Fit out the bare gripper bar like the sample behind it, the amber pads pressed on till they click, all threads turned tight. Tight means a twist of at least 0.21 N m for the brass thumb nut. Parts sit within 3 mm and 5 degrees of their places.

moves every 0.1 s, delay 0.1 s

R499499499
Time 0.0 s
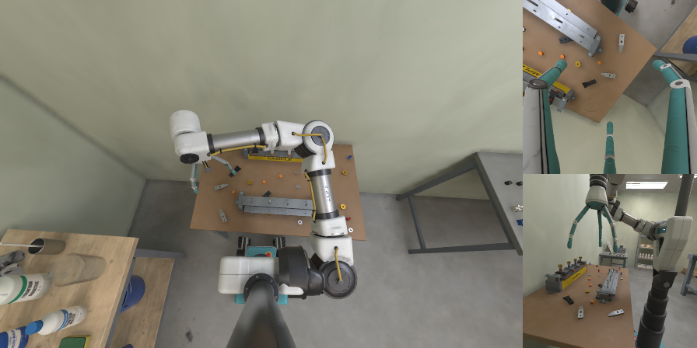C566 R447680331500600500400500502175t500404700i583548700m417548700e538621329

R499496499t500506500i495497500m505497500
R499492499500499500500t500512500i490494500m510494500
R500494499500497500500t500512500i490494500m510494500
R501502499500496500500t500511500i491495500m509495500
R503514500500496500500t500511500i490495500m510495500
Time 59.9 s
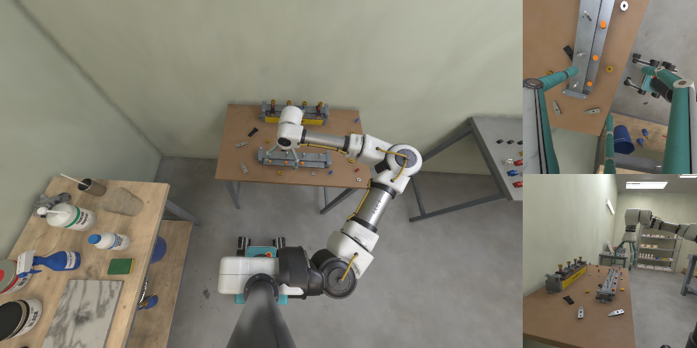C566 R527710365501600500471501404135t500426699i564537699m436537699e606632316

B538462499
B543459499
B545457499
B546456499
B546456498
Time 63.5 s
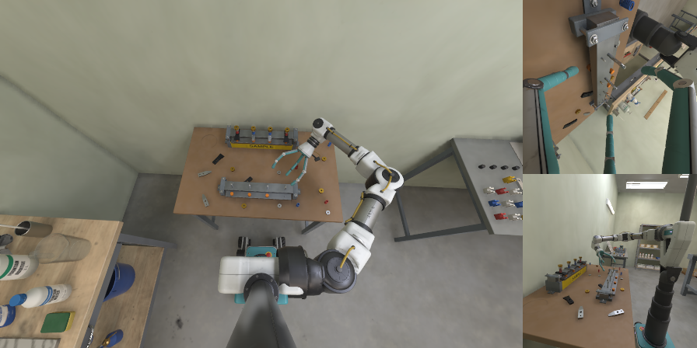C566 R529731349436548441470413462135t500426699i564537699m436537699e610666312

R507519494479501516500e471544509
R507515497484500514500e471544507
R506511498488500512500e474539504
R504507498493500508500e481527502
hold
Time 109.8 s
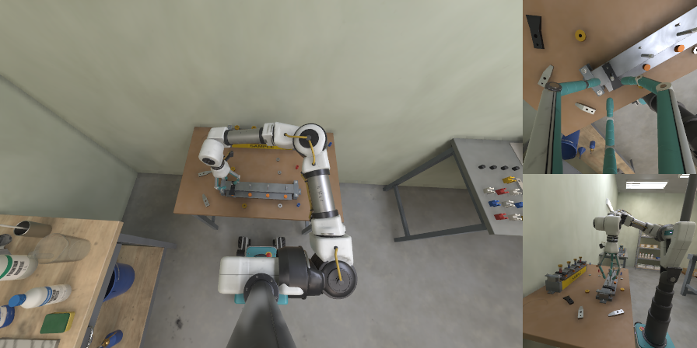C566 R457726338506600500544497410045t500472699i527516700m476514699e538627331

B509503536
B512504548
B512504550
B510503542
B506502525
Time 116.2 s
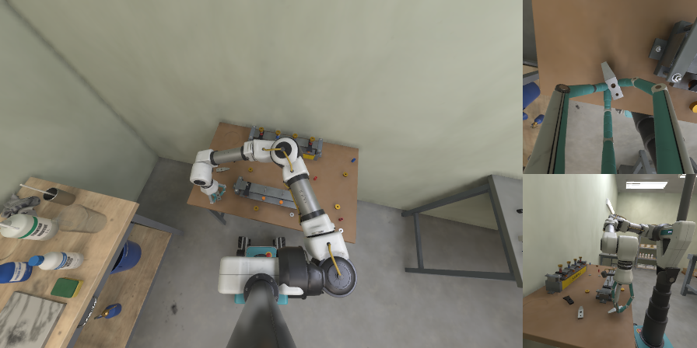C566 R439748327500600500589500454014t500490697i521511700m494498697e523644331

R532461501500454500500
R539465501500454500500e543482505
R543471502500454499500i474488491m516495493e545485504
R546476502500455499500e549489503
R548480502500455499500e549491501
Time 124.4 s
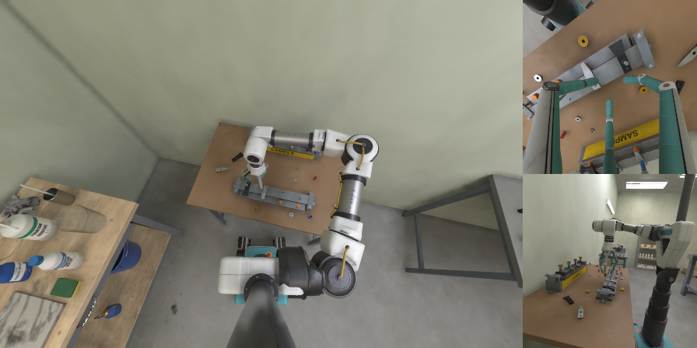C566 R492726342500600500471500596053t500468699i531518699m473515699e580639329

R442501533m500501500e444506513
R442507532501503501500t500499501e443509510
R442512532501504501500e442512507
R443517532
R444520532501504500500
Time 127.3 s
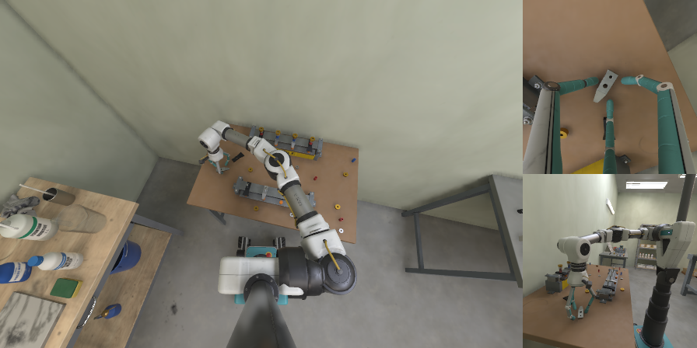C566 R440754373500600500483500599052t500468700i528516699m472516699e516663329

Rt500506500i496498500m504497500
Ri496498500
Rt500506500i496498500m504498500
Rt500506500i496498500m504498500
Rt500506500i496498500m504498500
Rt500500499i496498500m504498500
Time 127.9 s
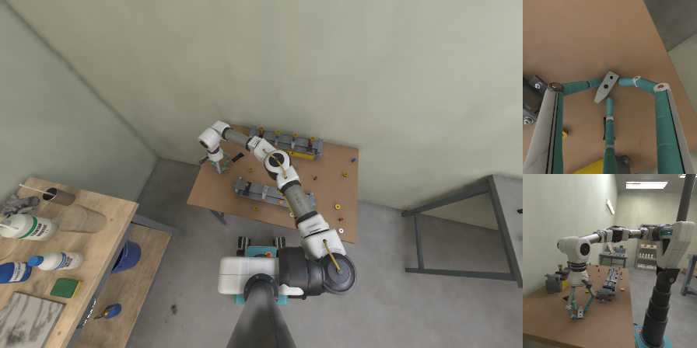C566 R440754373500600500483500599038t500475700i523513699m478513699e516663329

Ri496498500m504498500
Rt500498500i496498500m504498500
Ri496498500m504498500
Rt500499500i496497500m504498500
Ri496497500m504498500
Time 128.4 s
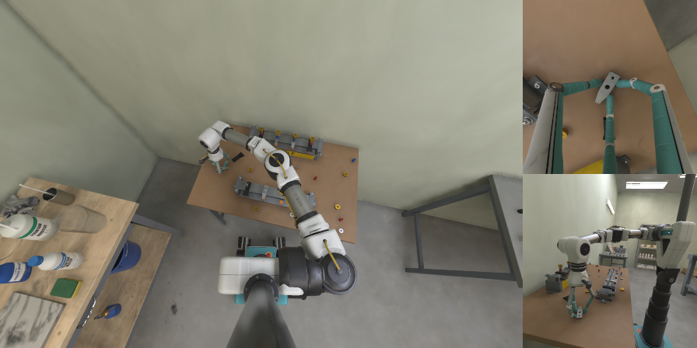C566 R440754373500600500483500599030t500475700i517510699m483510699e516663329

Ri496497500m504497500
Ri496498500m504497500
Ri496498500m504497500
Ri496497500m504497500
Ri496497500m504497500
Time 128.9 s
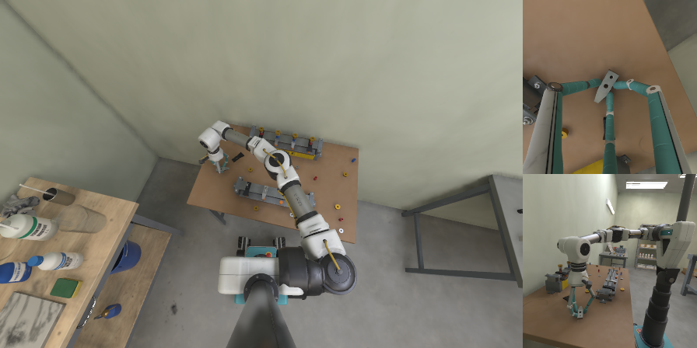C566 R440754373500600500483500599023t500474699i511507699m488507699e516663329

Rt500499500i501500500m504497500
Ri501500500m505497500
Rm505497500
Rm505497500
Rm505496500
Rt500506498i492495497m508495496
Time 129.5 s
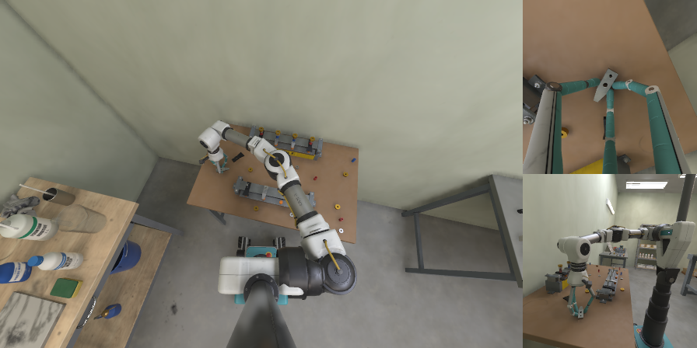C566 R440754373500600500483500599019t500472699i510506700m494504700e516663329

Rt500513497i484491494m514491493
R499498498500501500500t500518495i480488491m519488489
R500489498500506500500
R502478498500512500500m518487491
R507466495500521500500
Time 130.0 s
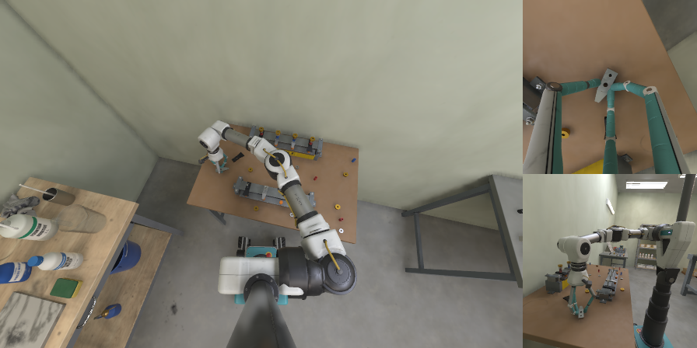C566 R441753373500600500487500599012t500474699i506504698m498504699e517662329

R515458491500528500500m517487491
R529456484500532500500
R542457478500534500500
R552463472499534500500
R557469469499535500500e566469506
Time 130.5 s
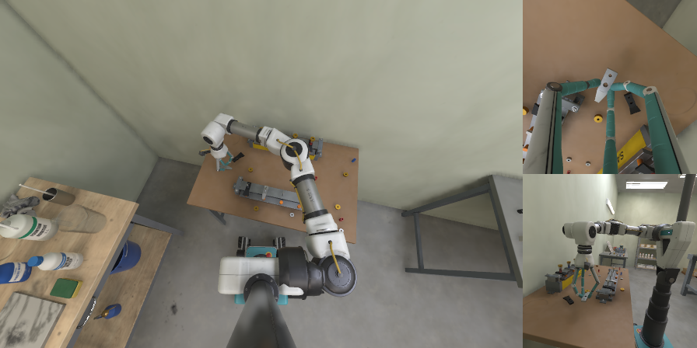C566 R451736367500600501528499596012t500474699i506504698m498504699e530651333

R559475468499535500500
R560479467499535500500
R561484466499535499500
R562487466499535499500
R562489466499535499500
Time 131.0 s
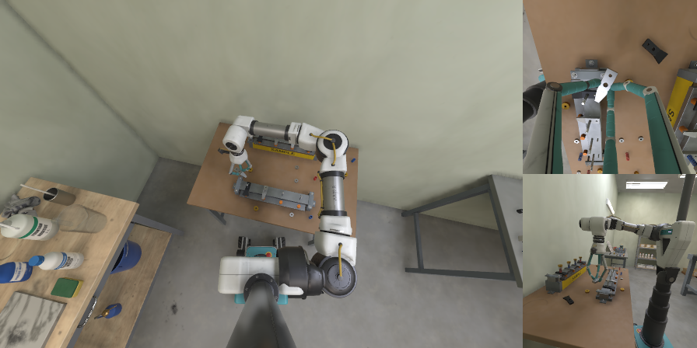C566 R476728354499600501571500570012t500474699i506504698m498504699e559639334

R562490466499535500500
R562492466499535500500e561488478
R562494466499534499500e562488474
R561496466499534499500e561489470
R561497466499534499500
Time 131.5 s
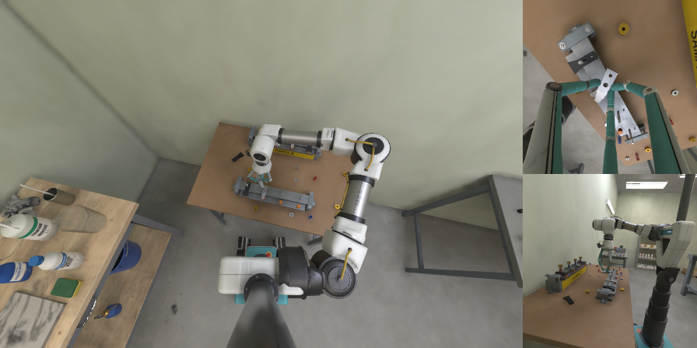C566 R502724341499600501596500526012t500474699i506504698m498504699e585633326

R558499467499533500500
R554500469499530499500
R545503474499524499500
R535504480499518499500
R521504487500511499500
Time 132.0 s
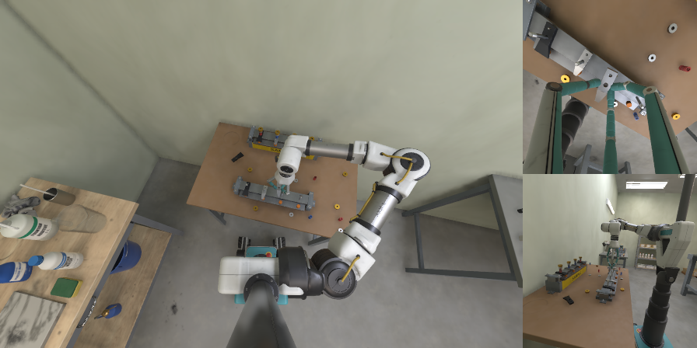C566 R525725328500600500599500483012t500474699i506504698m498504699e608632311

hold
hold
R499499499
hold
hold
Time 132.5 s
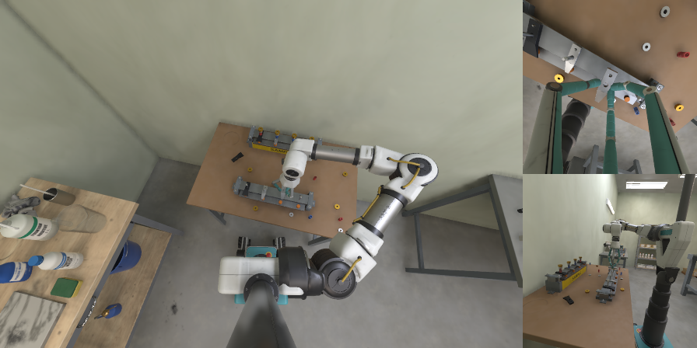C566 R529726326500600500597500476012t500474699i506504698m498504699e613633307

R499501497500503500500
R498503495500506500500
R498505495500506500500
R499506497
R499506499
R499507499e502502499
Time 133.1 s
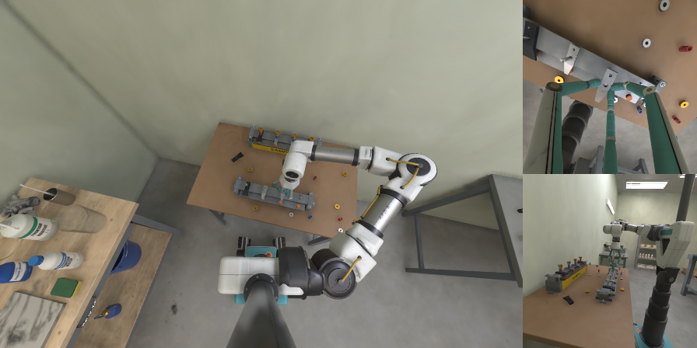C566 R529727325500600500596500471012t500474699i506504698m498504699e613634308

R499507499
R499507499
R499505499
hold
hold
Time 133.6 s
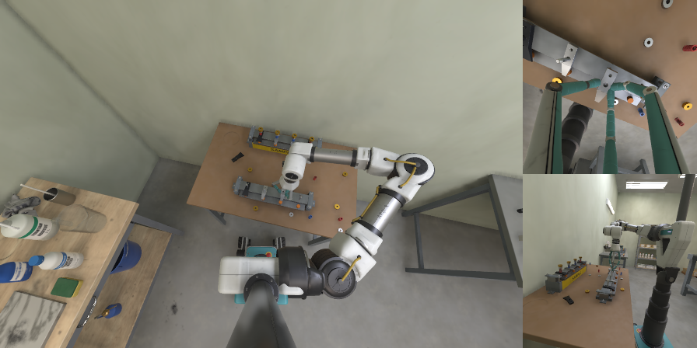C566 R529731325500600500596500471012t500474699i506503698m498504699e613635309

hold
R499501499
R499504499
R499506499
R499506499
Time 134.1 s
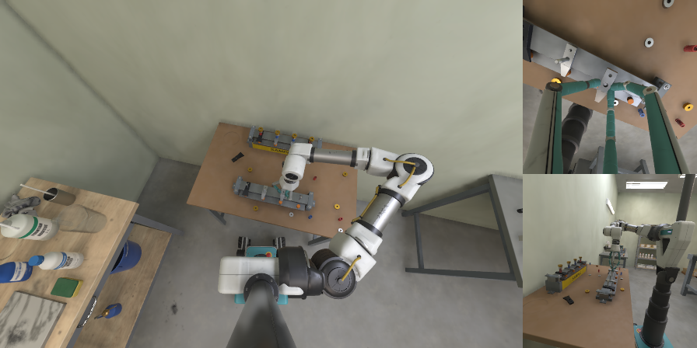C566 R529732325500600500596500471012t500474699i506503698m498504699e613635309

hold
R499502499
hold
hold
R499499500
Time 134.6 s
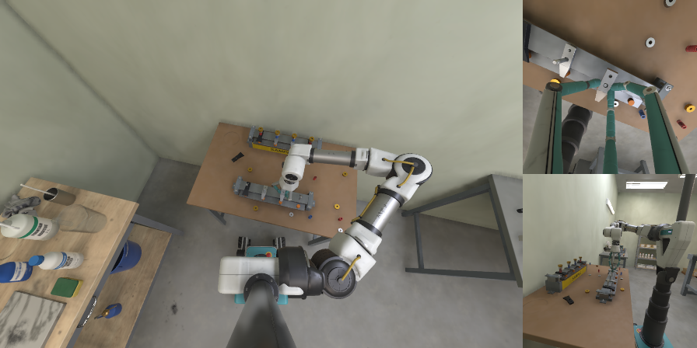C566 R529733326500600500596500471012t500474698i506504698m498504699e612636309

R498497500
R498498500
R498500499
R498501499
R499502499
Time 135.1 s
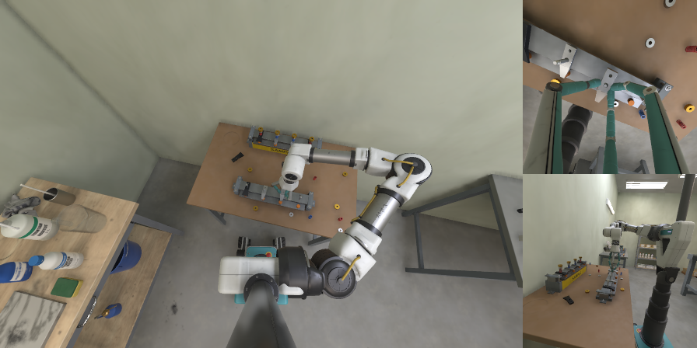C566 R529733326500600500596500471012t500474698i506504698m498504699e612636309

R499502499
hold
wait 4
R498498499
hold
hold
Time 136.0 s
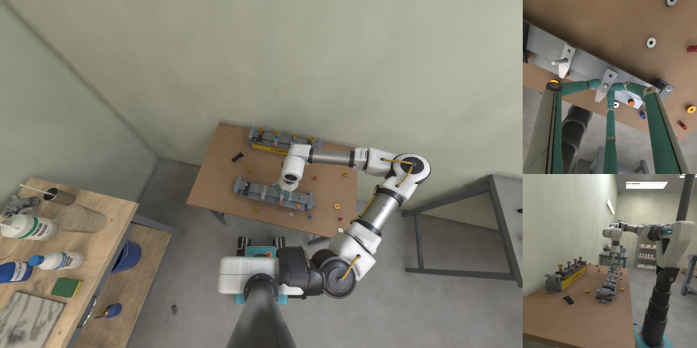C566 R529734326500600500596500471012t500474698i506504698m498504699e612636310

hold
R499504499
R499510499
R499515499
R499516499
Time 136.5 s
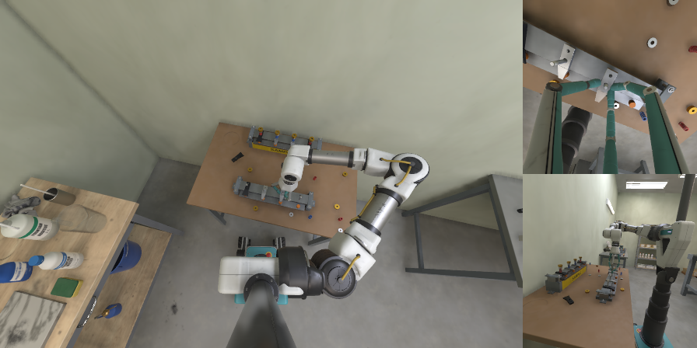C566 R529736326500600500596500471012t500474698i506504698m498504699e611637310

R498516499
R498515499e499506502
R499511499
R499507499
R499504499
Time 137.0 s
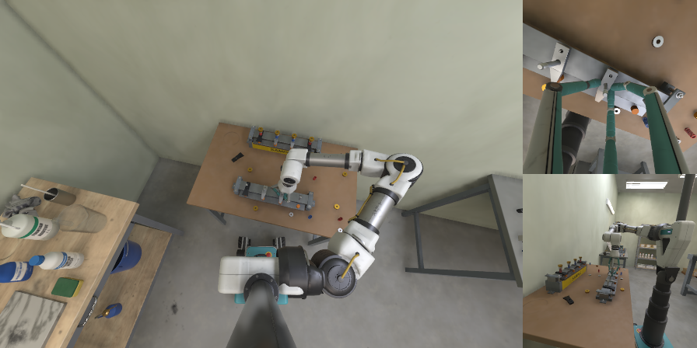C566 R529743326500600500596500471012t500474698i506504698m498504699e610641312

hold
hold
hold
Rt500508498i491495496m508493496
R499498499t500499500i500500501m500500501
R499497499i501500500m499500500
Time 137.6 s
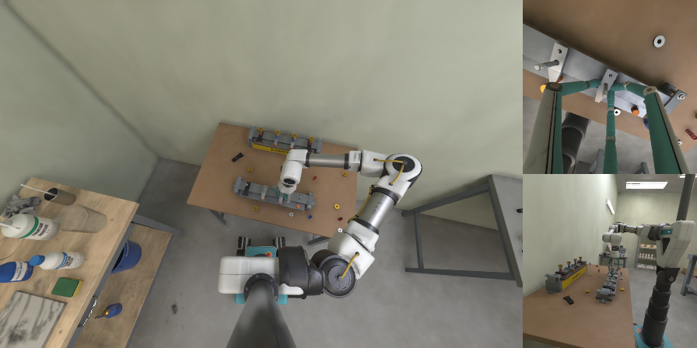C566 R529744326500600500596500471012t500474698i506504698m498504699e610641312

R498496499t500499500i501500500m499501500
R498490499t500499500i501501499m498501499
R498482500t500498500i502501500
R494476504500499500500t500491500i513507500m487505500
R487475511500497500500t500487501i519510501m479510501
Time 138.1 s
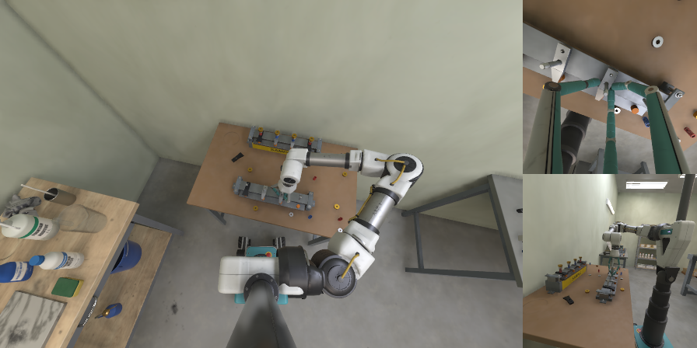C566 R528741326500600500596500471018t500471699i508506698m495506699e611640311

R474483524500494500500t500491501m480510501
R463494535500492500500t500498500i509505500m488506500
R455503542500491500500t500502500i503502500e458504530
R452507544500490500500t500504500e454506530
R452508544500490500500t500504500e452508528
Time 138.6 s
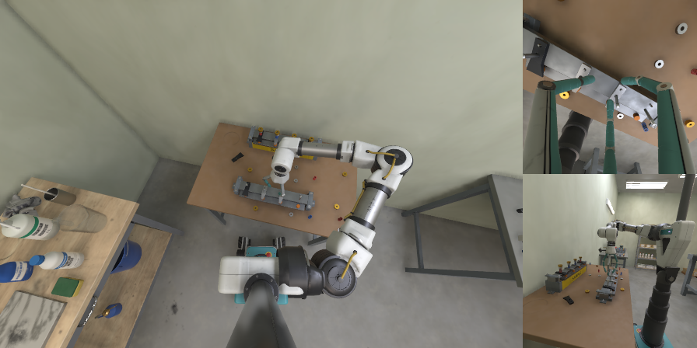C566 R518736336500600500598500479056t500461699i528516699m472517699e600638319

R452508544501490500500t500504500
R453508545501490500500t500504500
R453509545501490501500
R453509545501491501500
R453510544501491501500
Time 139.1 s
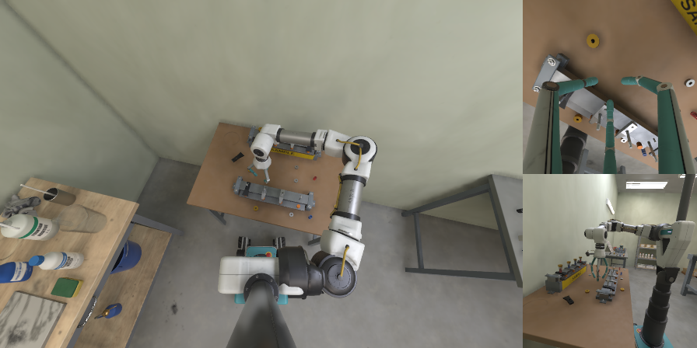C566 R498739356501600499600499493052t500467699i528516699m472517699e579642330

R452510544501490500500
R452511544501490500500
R453511544501490500500
R454511544501491501500
R455512542502491501500
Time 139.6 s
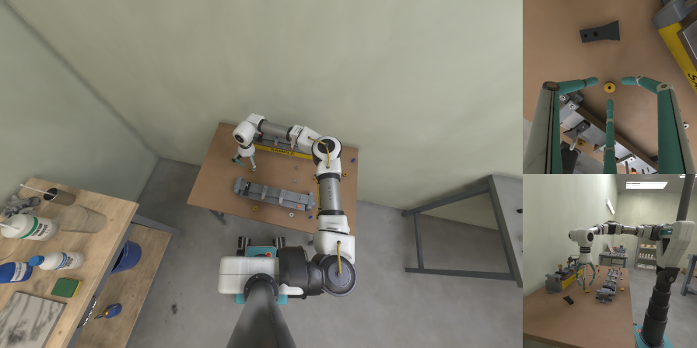C566 R479744375501600499600499508052t500467699i528516699m472517699e555650335

R458512539502492501500
R465512533502493500500
R473511526501495500500
R484507515
R492503507
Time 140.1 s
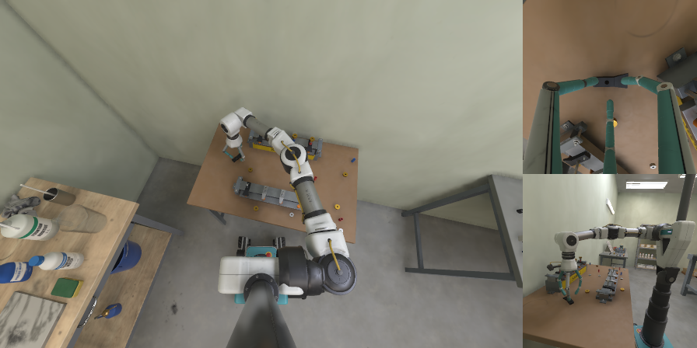C566 R463750391500600499598500519052t500467699i528516699m472517699e529660333

hold
hold
R500499499501500500500
hold
hold
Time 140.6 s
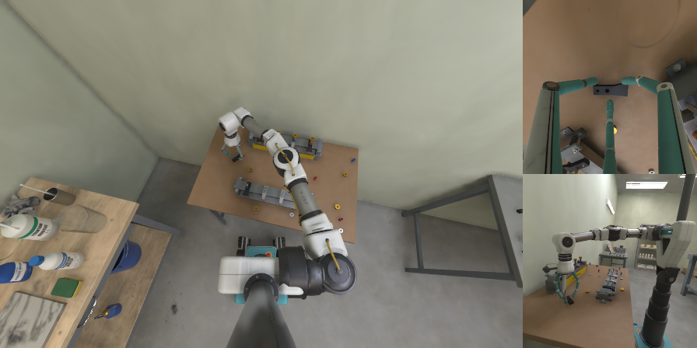C566 R461751393500600499598500520052t500467699i528516699m472517699e525662332

hold
hold
hold
R500498498
hold
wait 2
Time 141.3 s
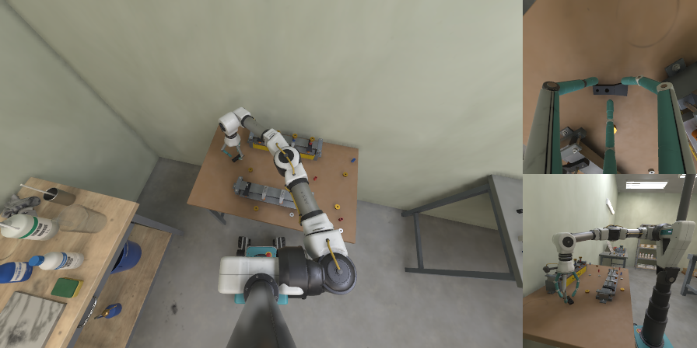C566 R461751393500600500598500520052t500467699i528516699m472517699e525662332

R499506497
R499512497
R499513497
R499508498
hold
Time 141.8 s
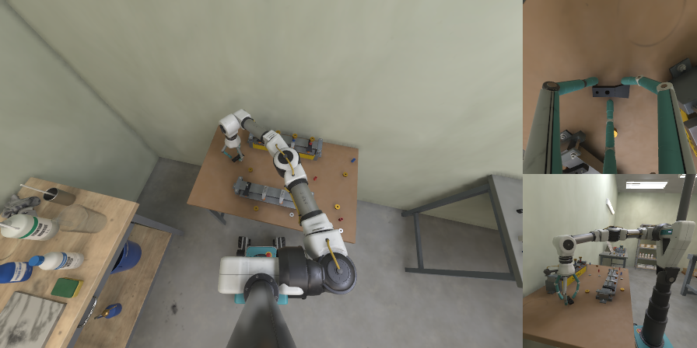C566 R461754392500600500598500520052t500467699i528516699m472517699e525663331

hold
hold
Rt500503500i498499500m502498500
Rt500505500i496498500m504497500
Rt500505500
Rt500505500i496498500m504498500
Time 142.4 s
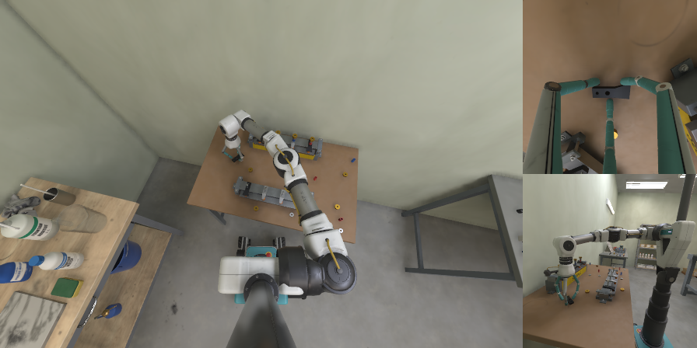C566 R461755392500600500598500520045t500471699i525515699m475515699e525664331

Rt500505500i496498500m504498500
Rt500505500i496498500m504498500
Rt500505500i496498500m504498500
Rt500505500i497497500m500500501
Rt500505500i497497500m499500500
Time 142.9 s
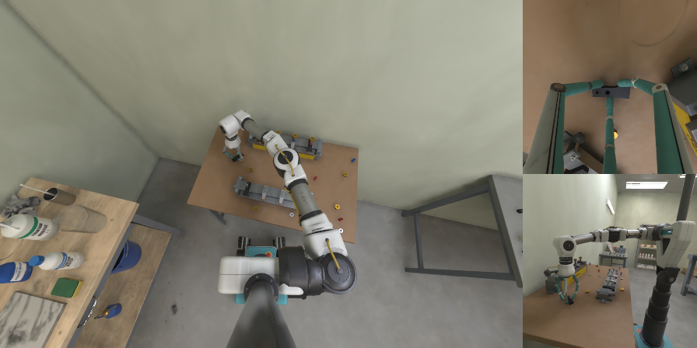C566 R461755392500600500598500520032t500479699i520512699m479512699e525664331

Rt500505500i496498500
Rt500505500i496498500
Rt500505500i496498500
Rt500499500i496498500
Rt500499500i496498500
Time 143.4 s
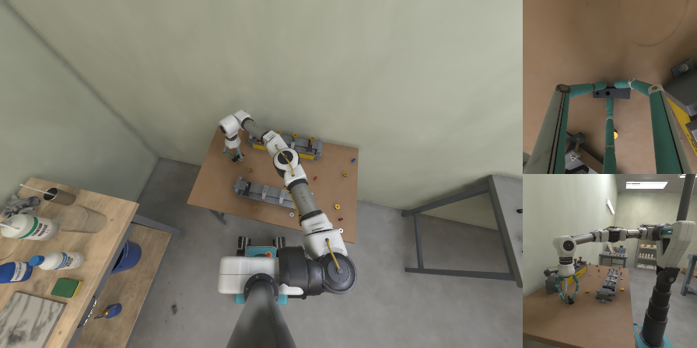C566 R461755392500600500598500520025t500486700i514508699m478513699e525664331

Ri496498500
Ri496498500
Ri496498500
Ri495498500
Rt500501500i498500500
Rt500507498i491496497m510495498
Rt500513495i484492492m518491494
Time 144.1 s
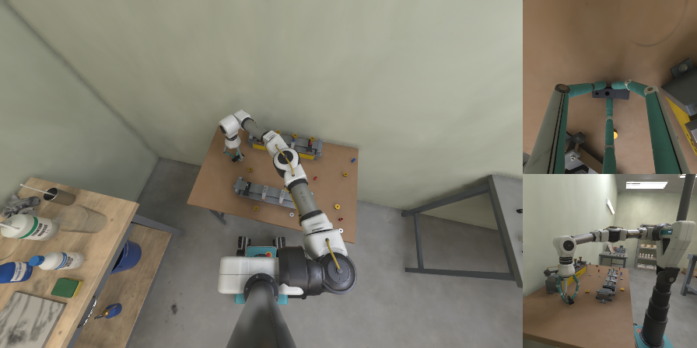C566 R461755392500600500598500520023t500485700i510505700m477513700e525664331

Rt500516494i480489490m522488492
R500498499500501500500t500512495i483493492m522488492
R500489498500506500500t500511496i484495494m523486492
R502479497500514500500i484496494
R510469490501524500500m522484492
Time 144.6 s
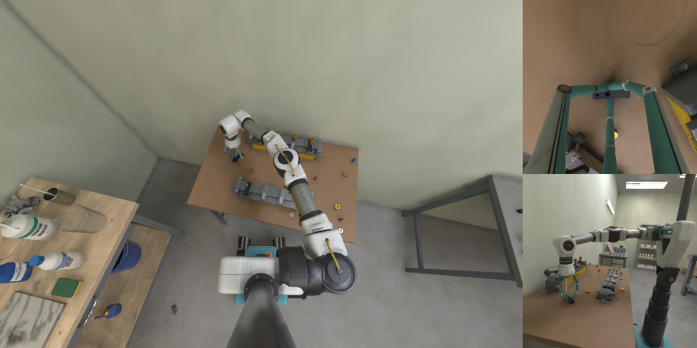C566 R462754392500600500598500518013t500492697i505499697m479513699e525664331

R521465482500532500500i483497494m521485492
R535465472500537500500
R544467464500540500500e568464506
R550471459500540500500e570463501
R553474456499541500500e570467495
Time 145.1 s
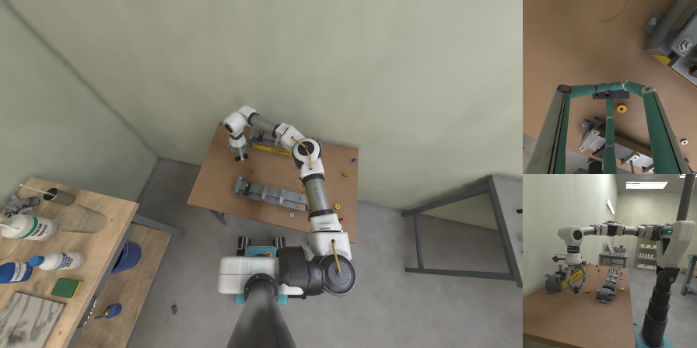C566 R471741385500600501597500474013t500492697i505499697m478513699e545651335

R554477455498541500500i483498494m521485492
R554479455498541500500
R554481454499540500500
R554483454499540499500
R554484454499540499500
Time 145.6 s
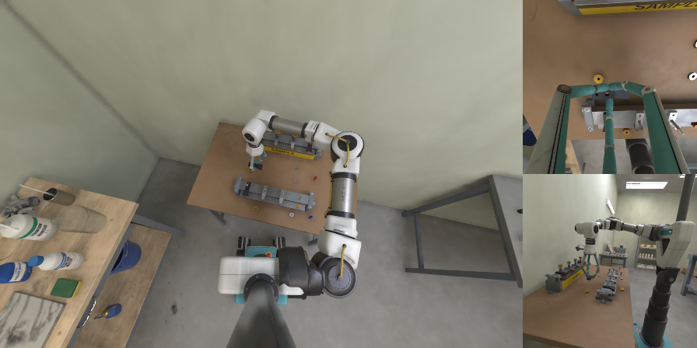C566 R494732366499600501565501424013t500492697i505499697m478512699e573638331

R554485455499541499500i483499494
R554486455499541500500
R554488455499541500500e557487464
R554489455499540500500t500511496i484493493m523488492e556489460
R554490455499540500500e554492456
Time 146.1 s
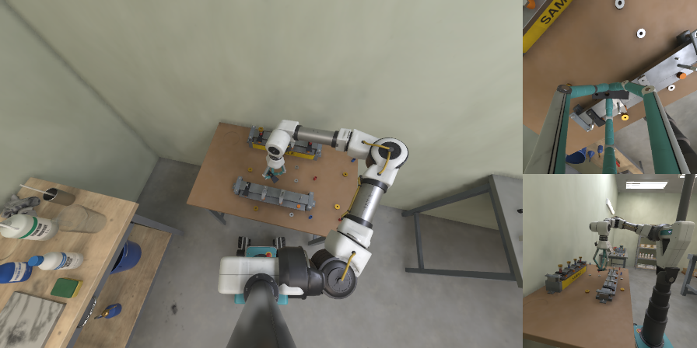C566 R517726348500600501512501401013t500492697i504500697m477511699e598630318

R554491454498540500500e554498452
R554493454498540500500e554502447
R552496456499538499500i483495493m521485492
R548499459499534499500
R539504466499528499500
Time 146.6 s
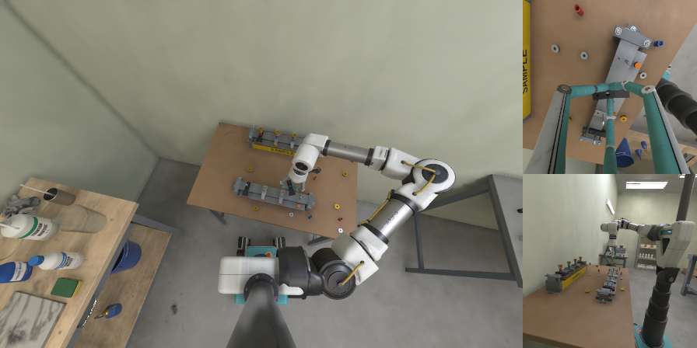C566 R540723329499600501455500411013t500492697i505499697m479513699e620629298

R529508474499521499500
R516507485499513499500
R507504493
hold
hold
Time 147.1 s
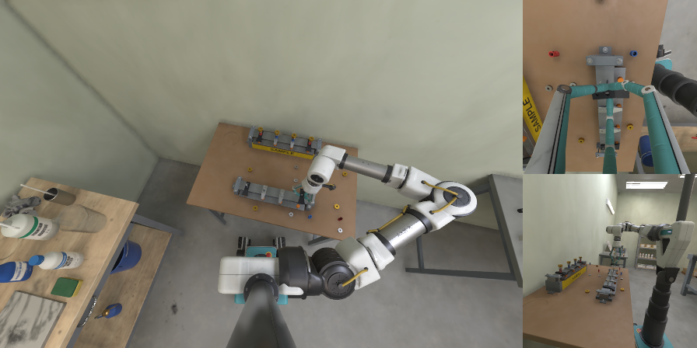C566 R551726320500600500431500427013t500492697i505499697m478513699e630634285

Ri483496493m521485492
hold
hold
hold
hold
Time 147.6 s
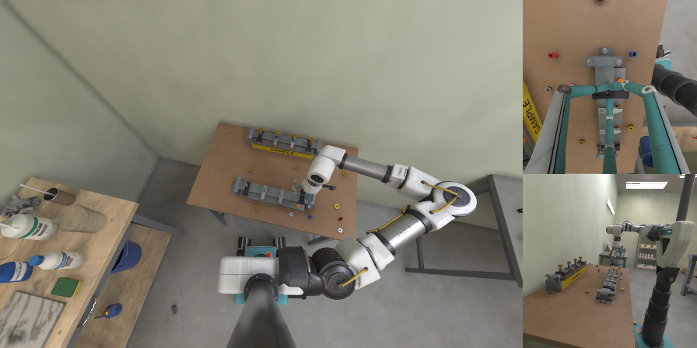C566 R552726320500600500431500428013t500492697i505499697m478512699e630634285

R498498500
hold
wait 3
R500501499499501504500
R500504499498502507500
R501506499498502507500
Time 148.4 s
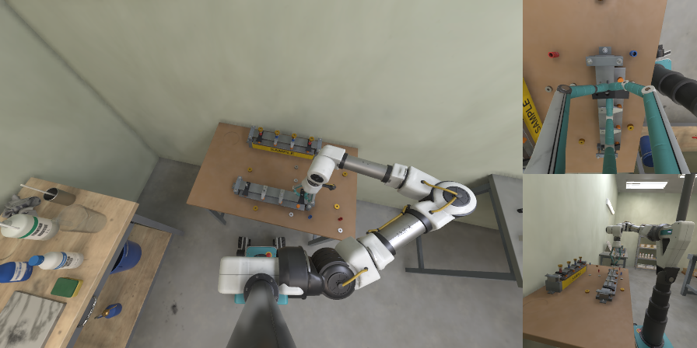C566 R552726320499600499431499428013t500492697i505499697m478512699e631634285

R500506499
R499506499
R498506499i483496493m521485492
R498507499
R498507499
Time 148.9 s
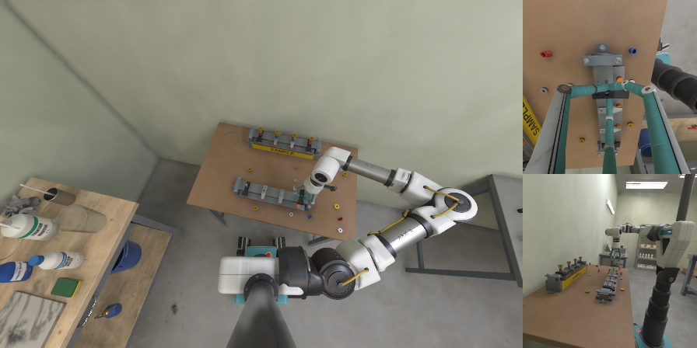C566 R552729320493600497430493429013t500492697i505499697m477512699e633638282

R499505499i484494493m523489492
hold
hold
hold
R499501499m521485492
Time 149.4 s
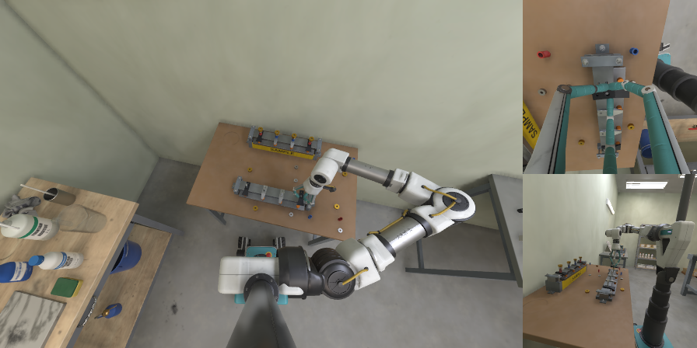C566 R551731320493600498430493429013t500492697i505499697m479513699e633639282

R499503499
R499505499
R499505500
R499504500
hold
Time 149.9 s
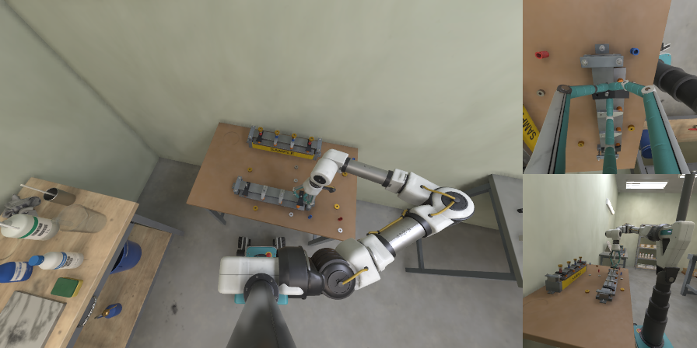C566 R552733320493600497430493429013t500492697i505499697m478512699e633639283

hold
hold
R498504499e500501499
R498509499i483496493m521485492e500501500
R498514499
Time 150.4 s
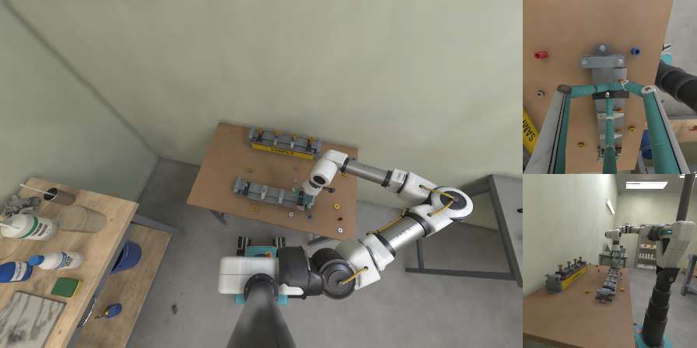C566 R552735320493600498430493429013t500492697i505499697m478512699e633639283

R499515499
R499516498
R499515498e502512499
R499511499e504513497
R499507499e504512496
